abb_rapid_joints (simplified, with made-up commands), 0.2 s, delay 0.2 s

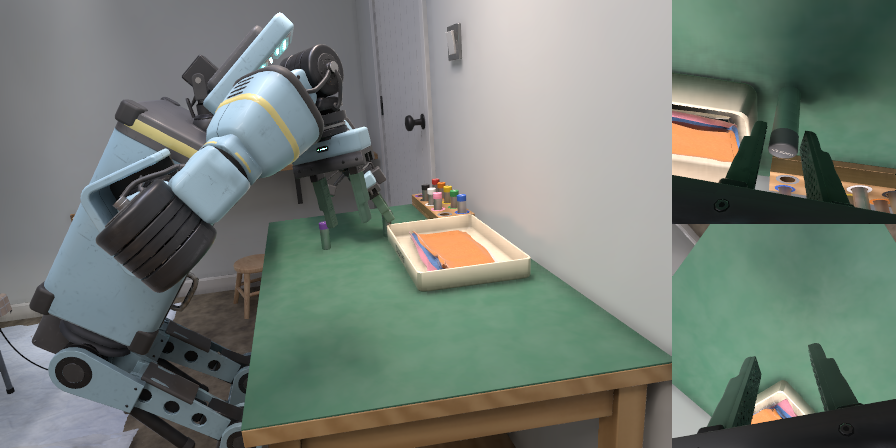R joints 143 79 -72 121 104 -115 -17, 398 -407 986, 14 -7 -99, -87 47 -16, 45. L joints 133 23 -91 112 -111 85 -98, 540 39 855, 47 -5 -88, 12 99 0, 32. Torso joints 265. Base. Camera 331 -1109 1178, 7 96 -27, 99 -10 -11
T_ROB_R: MoveAbsJ [143.5,79.1,-72.0,121.1,103.5,-115.2,-17.5], v10, fine, tool0;
T_ROB_R: g_MoveTo 44.8;
T_ROB_L: MoveAbsJ [132.9,23.4,-91.3,111.5,-111.2,85.1,-97.5], v10, fine, tool0;
T_ROB_L: g_MoveTo 31.9;
Set_torso [265.5];
Set_base [0.0,0.0,0.0];

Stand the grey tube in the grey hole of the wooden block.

T_ROB_L: g_MoveTo 23.9;
